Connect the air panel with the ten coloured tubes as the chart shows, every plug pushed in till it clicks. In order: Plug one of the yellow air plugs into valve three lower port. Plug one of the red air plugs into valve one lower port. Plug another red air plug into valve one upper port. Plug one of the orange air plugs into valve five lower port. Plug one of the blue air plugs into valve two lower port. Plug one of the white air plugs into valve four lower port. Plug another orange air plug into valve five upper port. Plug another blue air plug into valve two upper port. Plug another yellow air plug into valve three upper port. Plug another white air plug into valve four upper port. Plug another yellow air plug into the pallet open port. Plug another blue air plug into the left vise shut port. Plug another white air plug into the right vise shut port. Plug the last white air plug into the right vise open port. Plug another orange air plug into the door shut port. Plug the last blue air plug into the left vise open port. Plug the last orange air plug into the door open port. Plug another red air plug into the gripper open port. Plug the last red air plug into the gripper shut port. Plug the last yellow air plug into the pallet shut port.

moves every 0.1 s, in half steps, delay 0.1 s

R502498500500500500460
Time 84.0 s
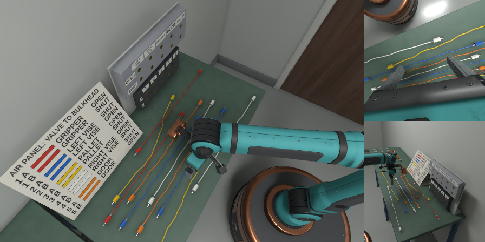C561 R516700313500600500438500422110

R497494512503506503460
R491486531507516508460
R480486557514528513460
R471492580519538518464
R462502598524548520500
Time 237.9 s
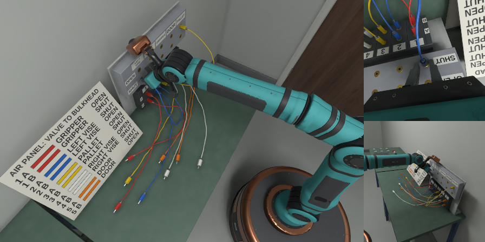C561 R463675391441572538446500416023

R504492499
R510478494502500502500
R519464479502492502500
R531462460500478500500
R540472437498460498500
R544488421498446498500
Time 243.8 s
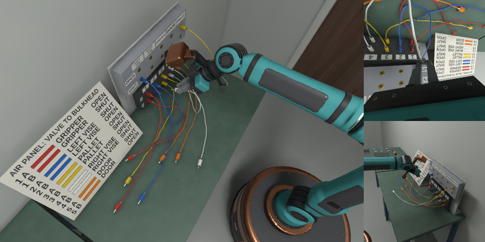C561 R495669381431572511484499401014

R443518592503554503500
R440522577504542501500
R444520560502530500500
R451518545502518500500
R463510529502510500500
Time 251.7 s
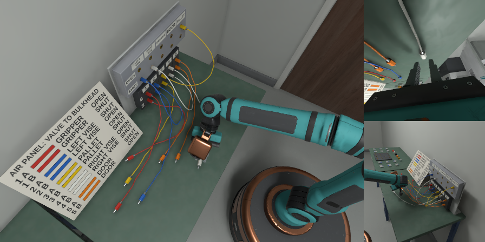C561 R520721323482576438596499471023

hold
R502506498500502502477
hold
hold
hold
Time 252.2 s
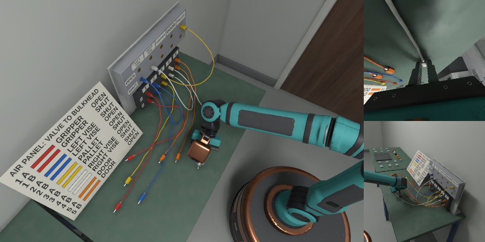C561 R519725322480576438595500470014

hold
hold
R500472502502502500500
R498442510502506500500
R493412525500518500500
R487398542500530500500
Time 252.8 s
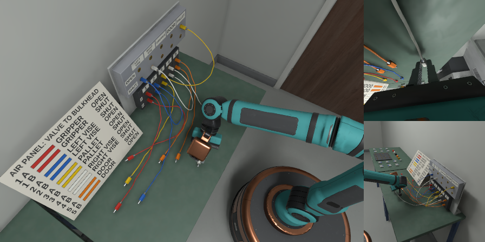C561 R519717324478577440594500466014

R478392563500546500500
R472394580502558500500
R468404589502566500500
R466412593502568500500
R464418592502570500500
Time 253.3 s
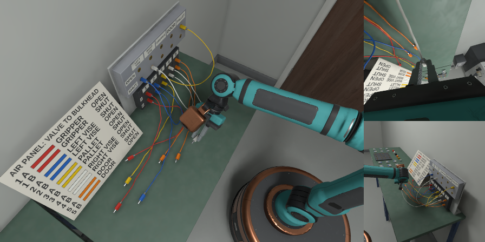C561 R512694342455577455570499429014

R463420594502570500500
R461424594502570502500
R461426596502568502500
R458432597502568502500
R456434601502570502500
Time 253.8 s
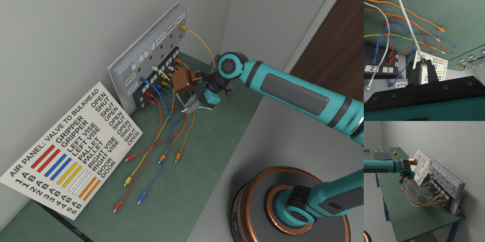C561 R503677364439577484523499403014

R451440602503570503500
R449444604503570503500
R447450603503566503500
R444456600503562503500
R441466592504554501500
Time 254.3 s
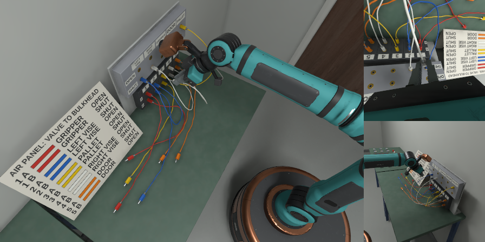C561 R492665387438577518471499404014

R442476580502544500500
R447486564502532500500
R455494550502520502500
R465498531502510500500
R475500519502504500500
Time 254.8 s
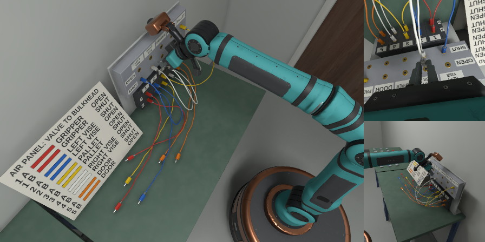C561 R480662401444576533449500414014

R488498510
hold
hold
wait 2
R500498500
R491498504500504500500
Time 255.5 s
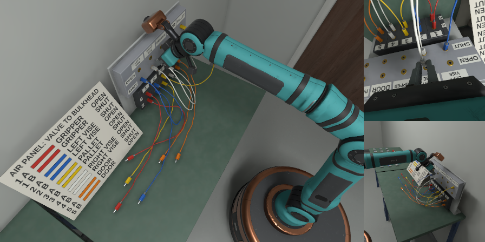C561 R478662403444576533449500414014

R481498510498506498500
R479498512
R481498512
R488496508
R493494505
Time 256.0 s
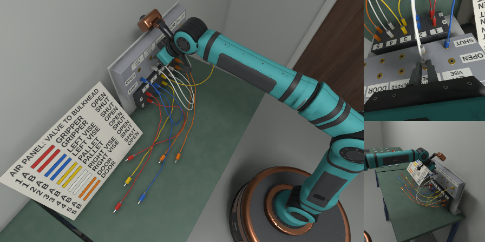C561 R474662405447577534446500416014

hold
hold
hold
hold
R498496502
R493496505
